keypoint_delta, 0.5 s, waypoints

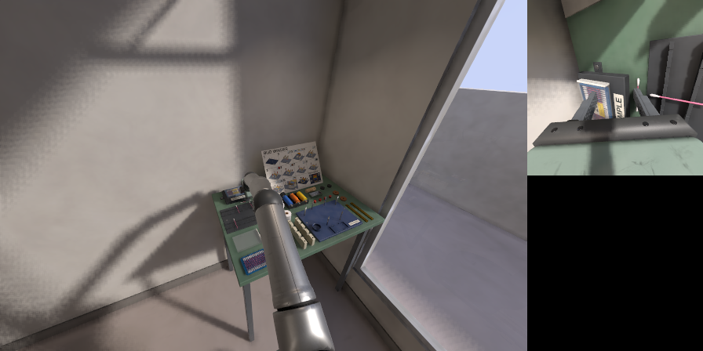R -114 683 873, -22 84 50, 34 55 -77, 66. Base. Camera 719, 0 53 85, 100 0 0

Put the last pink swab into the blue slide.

R504489494495497502501502496 B500500500
